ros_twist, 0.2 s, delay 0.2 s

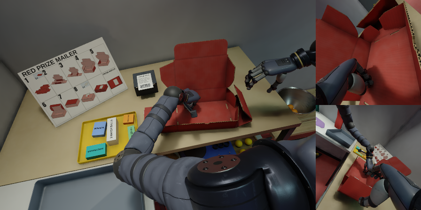R 441 -144 177, 10 32 -94, 28 90 34, 71, tips 15 4 124, 21 90 125, 4 90 125, -12 91 122, -28 92 108. L 569 88 17, 21 3 -98, -37 93 -5, 0, tips 7 -40 121, 19 -35 119, 4 -55 126, -13 -51 122, -28 -50 109. Base. Camera 7 307 739, 66 -8 -75, -26 -96 -13

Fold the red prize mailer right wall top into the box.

right_twist: {linear: {x: 0.000, y: 0.000, z: 0.000}, angular: {x: 0.00, y: 0.00, z: 0.00}}
right_gripper: {position: 0.072}
right_thumb: {thumb_x: 0.000, thumb_y: 0.000, thumb_z: 0.000}
right_index: {index_x: 0.000, index_y: 0.000, index_z: 0.000}
right_middle: {middle_x: 0.000, middle_y: 0.000, middle_z: 0.000}
right_ring: {ring_x: 0.000, ring_y: 0.000, ring_z: 0.000}
right_little: {little_x: 0.000, little_y: 0.000, little_z: 0.000}
left_twist: {linear: {x: 0.022, y: 0.047, z: 0.063}, angular: {x: 0.00, y: 0.00, z: -0.27}}
left_gripper: {position: 0.015}
left_thumb: {thumb_x: 0.014, thumb_y: -0.004, thumb_z: 0.007}
left_index: {index_x: 0.000, index_y: -0.038, index_z: 0.010}
left_middle: {middle_x: 0.000, middle_y: 0.005, middle_z: 0.001}
left_ring: {ring_x: 0.000, ring_y: -0.014, ring_z: -0.003}
left_little: {little_x: 0.003, little_y: -0.006, little_z: -0.001}
cmd_vel: {linear: {x: 0.000, y: 0.000}, angular: {z: 0.00}}
